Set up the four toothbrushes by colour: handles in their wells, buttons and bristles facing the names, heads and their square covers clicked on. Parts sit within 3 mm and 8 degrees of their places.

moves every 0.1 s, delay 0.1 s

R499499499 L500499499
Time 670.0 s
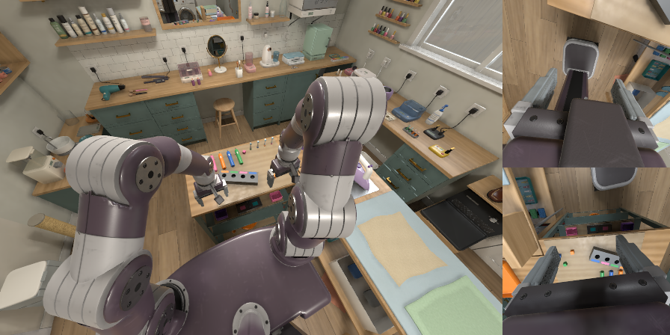C554 R529650341500600499410500457094e529537300 L460663325500600499591500542094e452550284

B503497499
B509490497
L500500500 B518481494
B527472492
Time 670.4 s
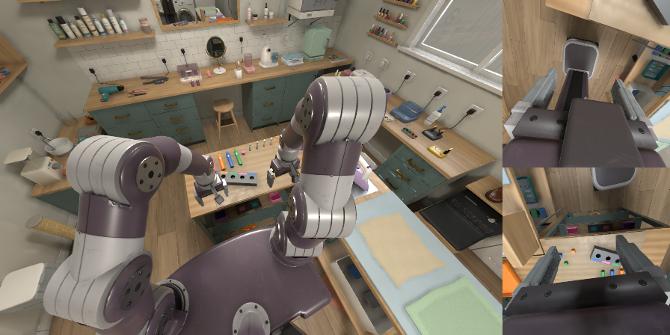C554 R529650342500600500410500457094e530537302 L460663326500600500591500542094e453550286

R503502506 B534464490
B539459488
B542456487
B542455487
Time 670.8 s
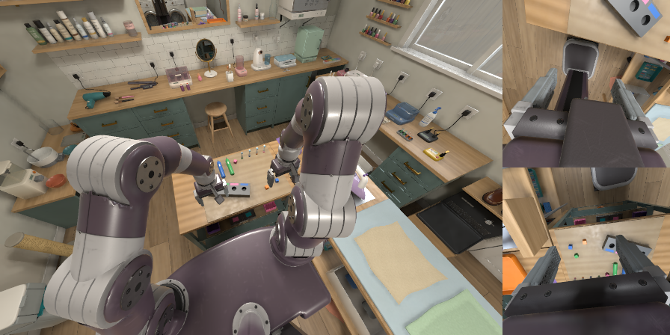C554 R529650341500600499410500457094e527537297 L460663325500600499591500542094e451550281

B540456487
B537460488
B532466490
B525474493
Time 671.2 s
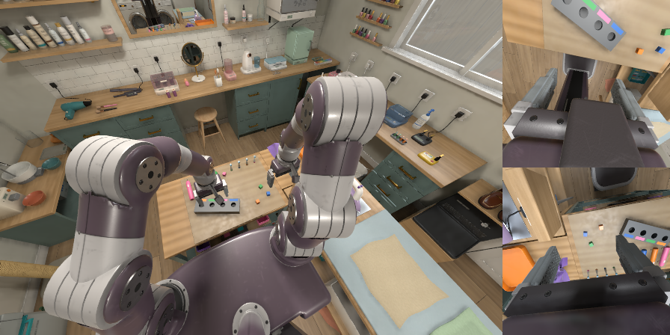C554 R529651341500600499410499457094e528537299 L460663325500600499591501542094e451550283

B517482495
B508492498
hold
hold
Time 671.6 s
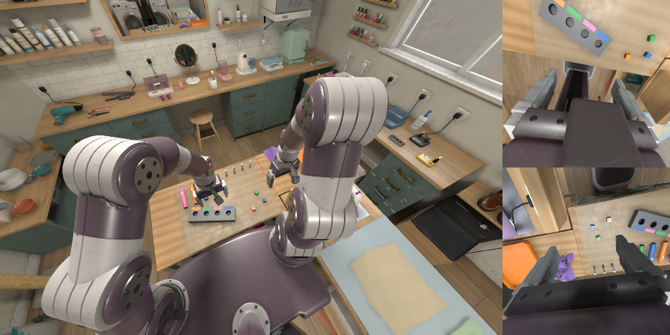C555 R528651339500600499410499457094e528537297 L459663324500600499591501542094e451549281

hold
hold
hold
hold
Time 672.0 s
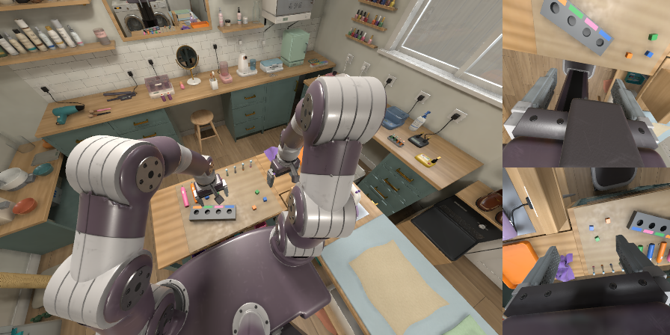C554 R529650341500600499410500457094e529537301 L460663325500600499591500542094e452550285

hold
hold
hold
R499503498e500504501 L499503498e500504500
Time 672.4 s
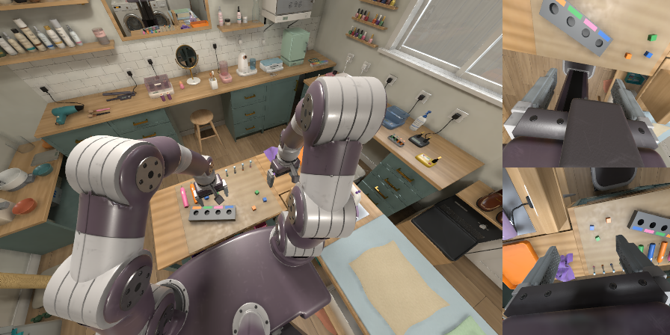C554 R529650341500600499410500457094e529537299 L460663325500600499591500542094e452550284

R500511500e500511501 L500511499e500511500
R500518500e500518500 L500518500e500518501
R500523499e500522502 L500523500e500522502
R499524498e500522503 L499524499e500523502
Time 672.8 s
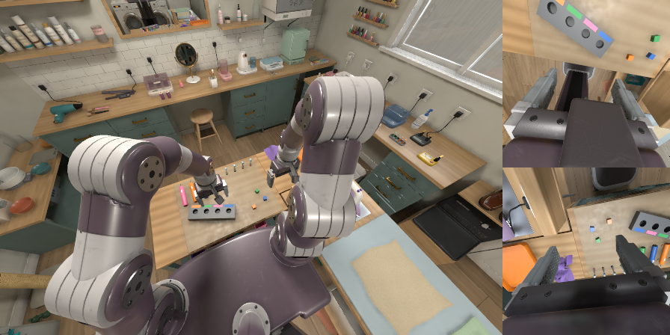C554 R529651341500600499410500457094e529536300 L460664325500600499591500542094e452549285

R499521498e500521502 L499521498e500522501
R499519498e500520500 L500519498e500520500
R500515498e500519496 L500515499e500518497
R500507499e500512494 L500507499e499511496
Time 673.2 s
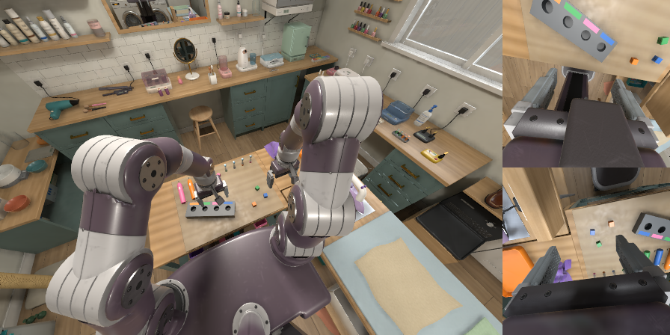C554 R529652341500600499410500457094e529538301 L460665325500600499591500542094e452551285

hold
hold
hold
hold
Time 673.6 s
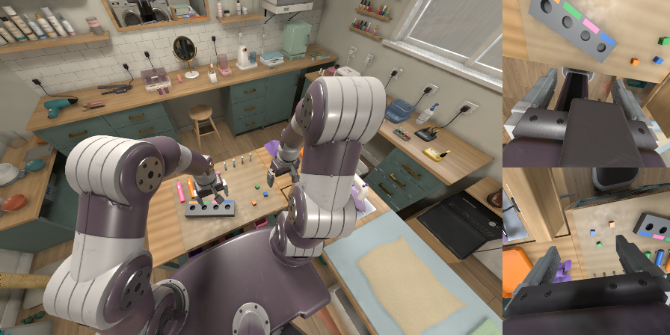C554 R529650341500600499410500457094e529537300 L460663325500600499591500542094e452550284

L494507506
L487514514
L479523524
L473531532
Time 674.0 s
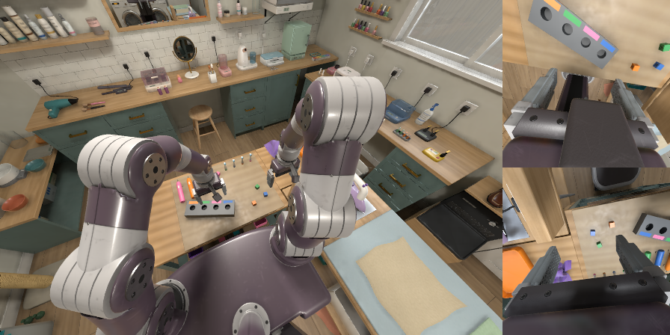C554 R529650341500600499410500457094e529537300 L457666329500600499591500542094e451553288

L470535536
L469535537501500500460
L469535537502500501460
L469535537502500501460
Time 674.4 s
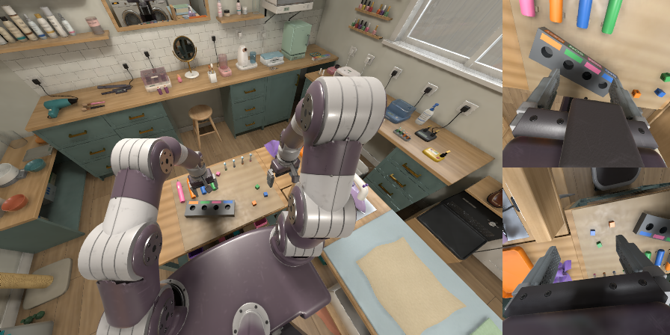C554 R529650341500600499410500457094e529537300 L444683346501600498591500542071e444568302

L469535536502500500489
L471533535
L477526528
L484518518501500501500
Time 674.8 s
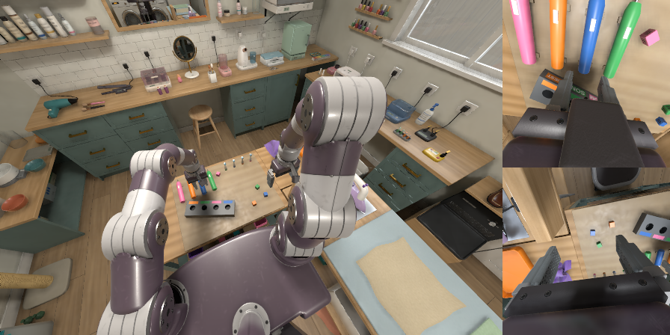C554 R529650341500600499410500457094e529537299 L432698361501600499590500543045e436588312

L492508508
L497501502
hold
hold
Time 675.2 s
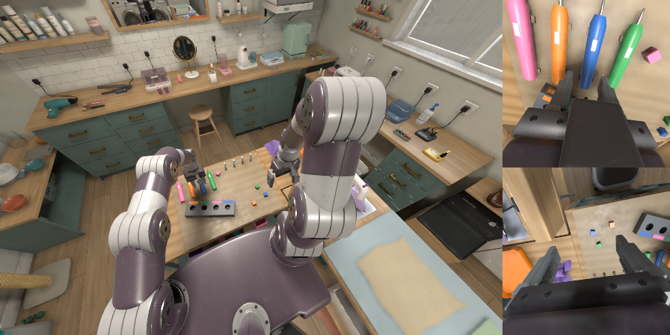C554 R529650341500600499410500457094e529537299 L429701365500600499591500542045e434596315

L500499500
hold
L500504500
L501512501
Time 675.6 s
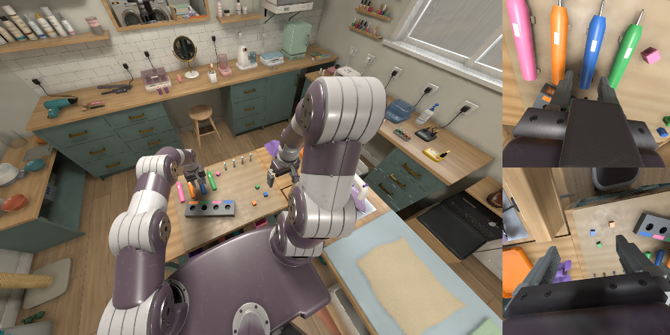C554 R529650341500600499410500457094e529537299 L429701365500600500591500542045e434596315

L502521501501500500500
L501527501
L501525500
L500516499
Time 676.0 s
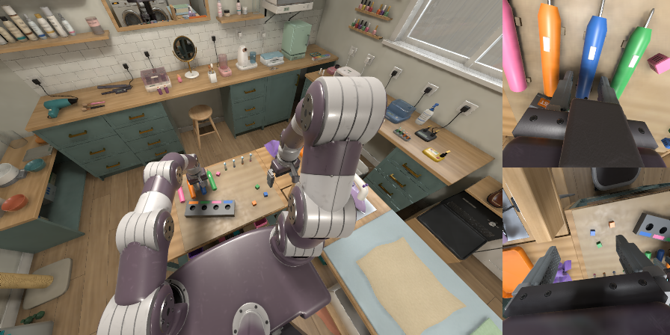C554 R529650341500600499410500457094e529537299 L429711366500600500591500542045e434604316

L500507499500500500460
L500501499500500500460
L500499498501500500470
hold
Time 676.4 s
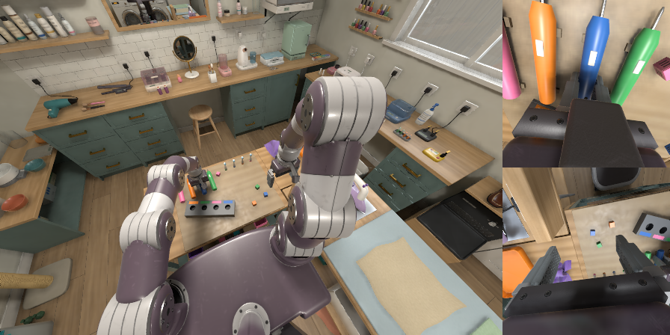C554 R529650341500600499410500457094e529537299 L429714366500600500591500542026e434609316

R497497503 L499499499500500500500
R492494512
R482493517500500501500 L500494499
R468493518500499502500 L500486498501501500500
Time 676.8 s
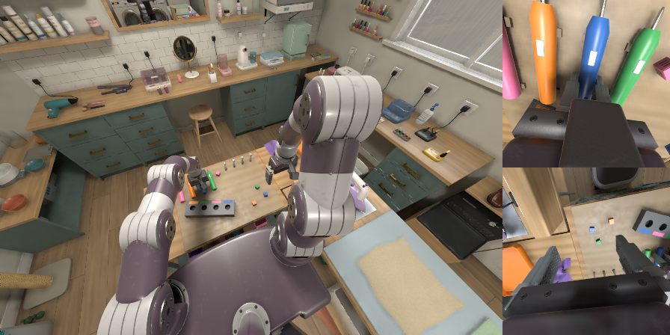C554 R528649344500600499410500457094e528537301 L429714366500600500591500542026e434609316

R455495513500498503500 L499477498507501501500
R445497504500498505500 L499471495517502502500
R440499498500498506500 L499471491527502503500
R439499495500498506500 L500475487534501504500
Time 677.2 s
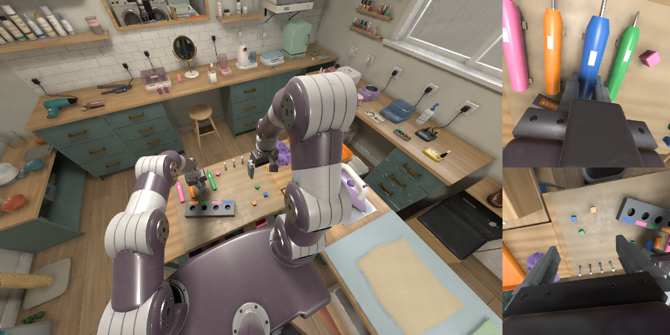C554 R506648349496600498411495455094e523538304 L429705365498598519592494540026e435595313

R438500495500498506460 L500477486538503506500
R438500497500498506460 L498476486540505509500
R439500498499497506461 L496475486540508514500
R439500497499497507500 L493474484539510521500
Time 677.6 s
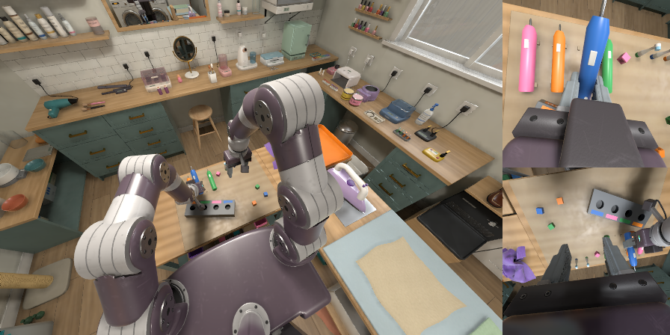C554 R483648349490599498412490453054e513541308 L429696360492577564594485530026e435584305

R439500497500498507500 L492473483538510527500
R439499497500498506500 L492473481537507529500
R440499496499498506500 L494477482532504526500
R441500496499498507500 L496483486524501520500
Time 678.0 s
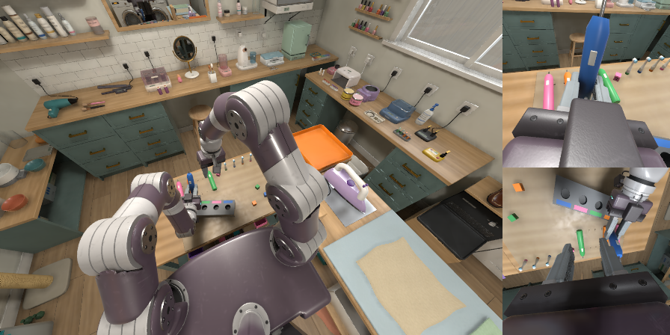C554 R453648348482598496415483450044e501545310 L425683351484521597598513513026e434600303

R448500497500498506500 L498490491515500513500
R462499498500498504500
R478499498500499503500
R492499498 L501499500
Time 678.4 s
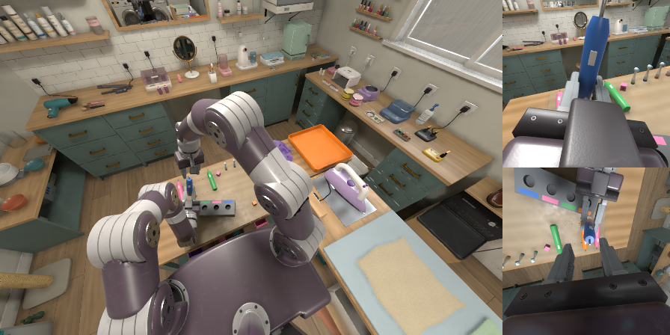C554 R434648347477597495418477448044e491552312 L425679348483500599595526516026e433612301

hold
R501499500500500501500
R501499500
L500499500501500500500
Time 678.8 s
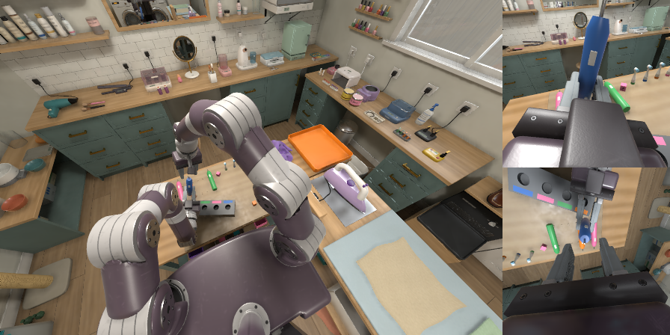C554 R432648347475597495418476448044e490552312 L425679348483500599595526516026e432612302

hold
L501499499
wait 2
R502499498 L502498499
hold
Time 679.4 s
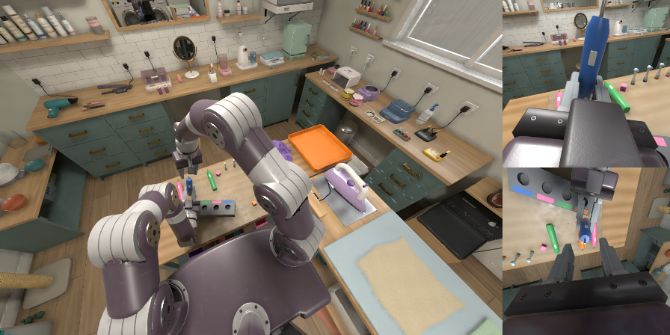C554 R433648347475597495418476448044e490552312 L425679348483499599595526517026e433612302

R501498499
hold
hold
R499507500
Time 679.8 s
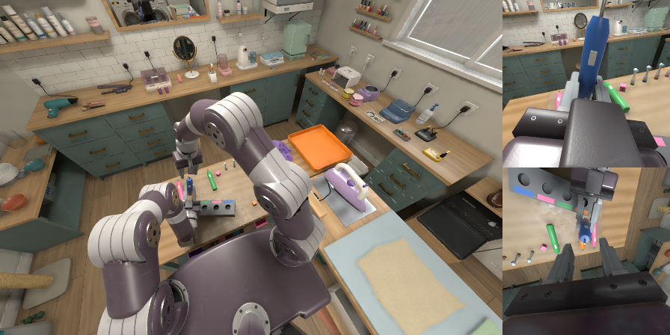C554 R433648346475597495418476448044e490552312 L425679348483499599595526517026e433612302

R497517500501500500500
R494529500
R492536499 L500499499
R492535498
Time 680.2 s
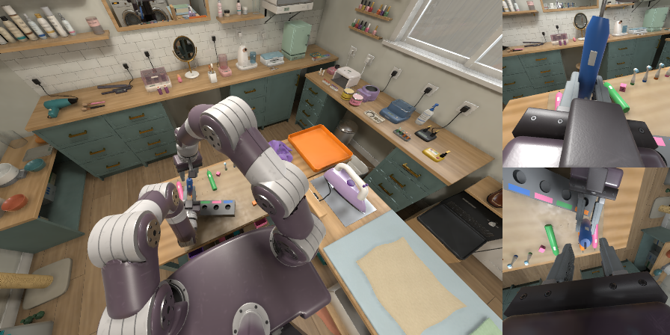C554 R431655347475597495418476447044e487556314 L425679348483500599595526517026e433612302

R493528498
R496518498
R499509498501500501460
R500503499501500501460
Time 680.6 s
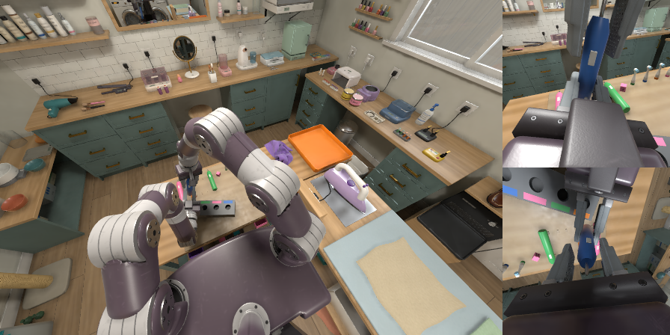C554 R428668346475597495418477447044e482564317 L425679348483500599595526517026e433612301

R501500499500500500465
hold
hold
hold
L501499499500500500518
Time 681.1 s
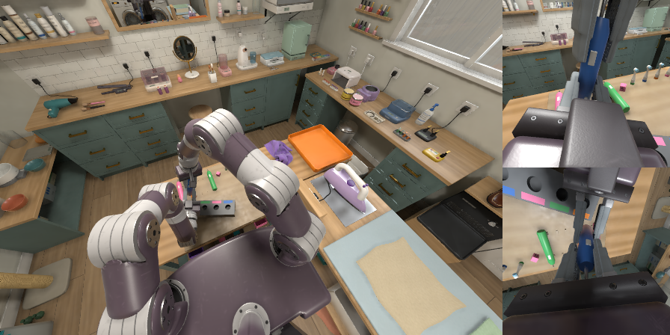C554 R428669346475597496418476447026e481564317 L425679348483500599595526516026e433612302

hold
hold
hold
R500498500
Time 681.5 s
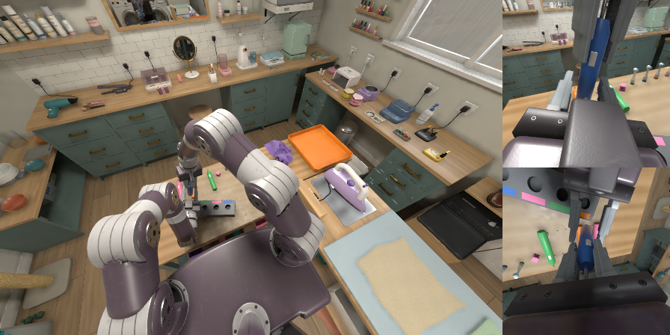C554 R428669346475597496418476447026e481564318 L425679348483500599595526516044e433612302

R500499506500497500500
R502499512501493500500
R507500512503484501500
R513502506504474501500 L501499498
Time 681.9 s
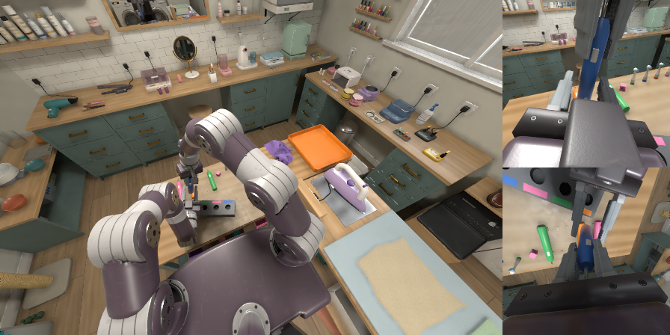C554 R428669350475597494423477440026e481566319 L425679348483500599595526516044e433612302

R517503500504467501500 L503499489
R522504496506464499500 L503499479499499500500e500501492
R527506495507462498500 L500502475494498496500e499493489
R522504492506462499500e502500502 L499507480488498491500e499483493
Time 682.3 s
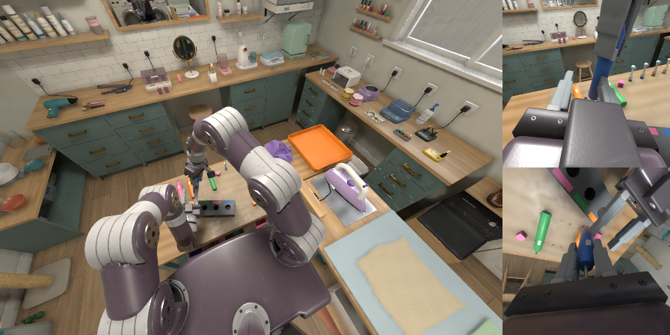C554 R436671350478597489463481409026e484566322 L426679342483502599596525516044e433612300

R521504493506462500500 L495513497480497485500
R521504494506462500500 L491517513473495480500
R522504494505462500500 L489518519469492478500
R522504494505462500500 L489518519467490478500
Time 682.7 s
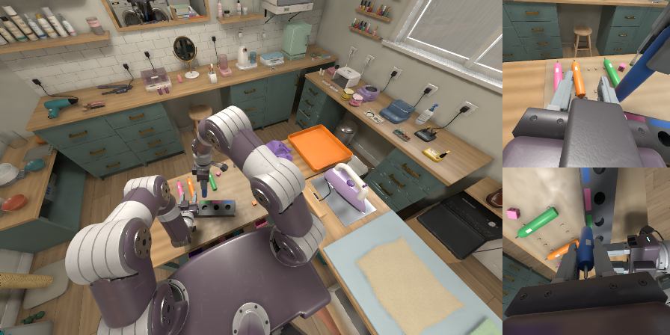C554 R445674348485598486519489403026e486566322 L423687344482538591598506517044e432599299

R521503495505462500500 L490517517467489480500
R521504494505462500500 L491516515466489482500
R521503495505462501500 L493515515465492486500
R521504495505462500500 L495514515465496490500
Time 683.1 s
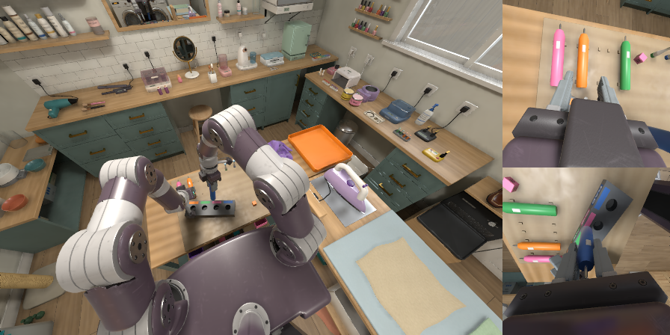C554 R454676345493599486570496429026e488565322 L418694352487580559593490534044e430582301

R520504496505462500500 L496514515465498492500
R521504494505462500500 L497512513466499492500
R520503495505462501500 L497508508473499494500
R519503493505462501500 L498505504482499496500
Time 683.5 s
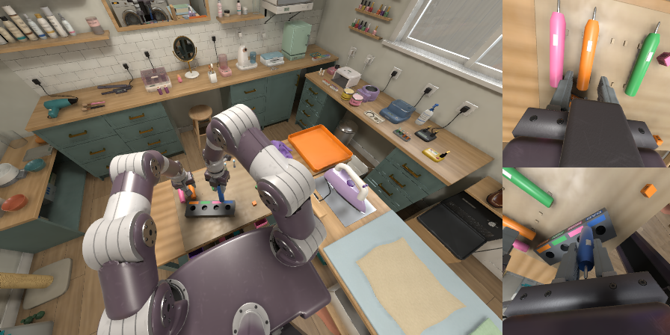C554 R462678344498600491596499472026e490563320 L416700359496598517591496540044e427587308

R516504485505463500500 L500502500490499498500
R510505479505465500500
R505504479504472500500
R502503483503481500500
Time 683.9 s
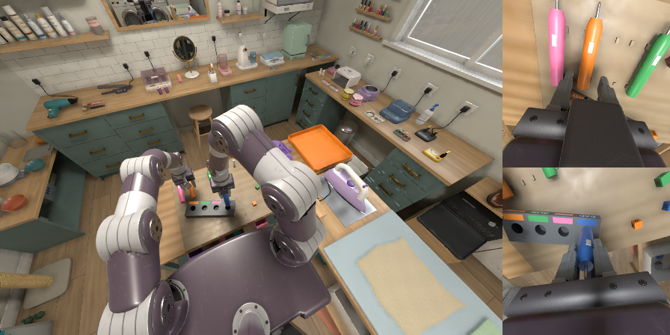C554 R469681337500600498594500533026e491561316 L416701360500600499591500542044e427594312

R501501490501490500500
R500500497
hold
hold
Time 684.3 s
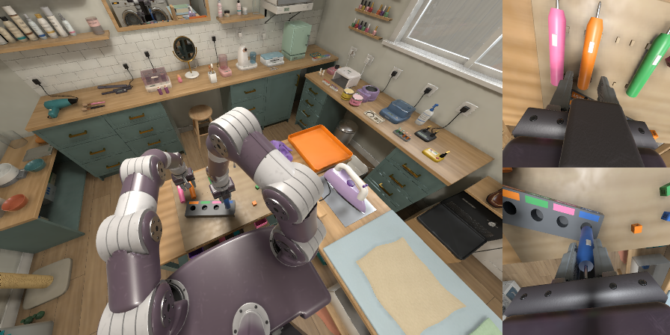C554 R469681334500600500589500546026e491561314 L416701360500600500591500542044e427594312

hold
hold
hold
L500499499
hold
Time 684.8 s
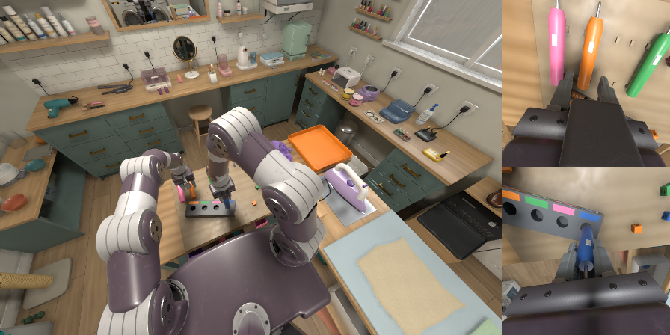C554 R469681334500600500589500545026e491561314 L416701360500600500591500542044e427594312

hold
R501501499501501501500 L500508498
R500503498502501502500 L501517498
R500506498502501502500 L501525498
R500510499502501501500 L501528499501500500500
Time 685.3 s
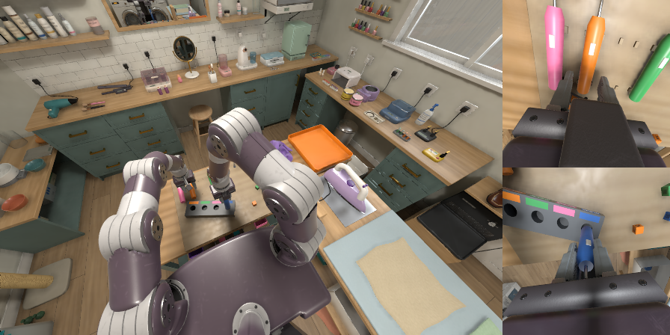C554 R469683334498600502590501544026e491561314 L416707360500600500591500542044e426598313

R501514500 L501522499
R501516499 L500511499
R501514498 L500503499
R500510499 L501500498
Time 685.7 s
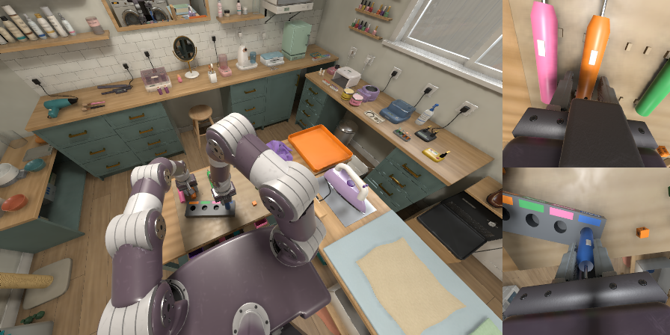C554 R469689334498600503590500544026e488565316 L416715359500600500591500542044e426605313

R501505499
R501501499500500500518 L501499499500500500460
L500499499500500500460
L500499500500500500471
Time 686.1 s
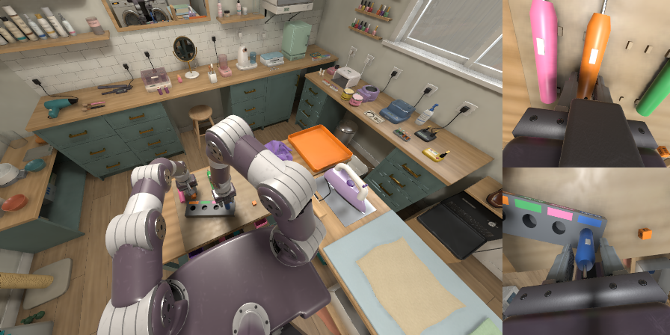C554 R469691334498600503590500544044e487568317 L416715360500600500591500542026e426606314

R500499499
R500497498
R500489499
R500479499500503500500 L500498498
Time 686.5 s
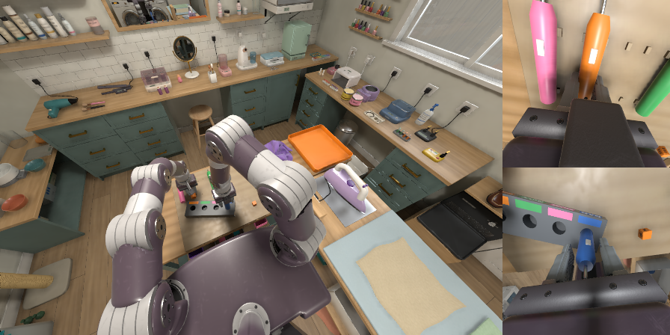C554 R469691334498600503590500544044e487568316 L416715360500600500591500542026e426606314

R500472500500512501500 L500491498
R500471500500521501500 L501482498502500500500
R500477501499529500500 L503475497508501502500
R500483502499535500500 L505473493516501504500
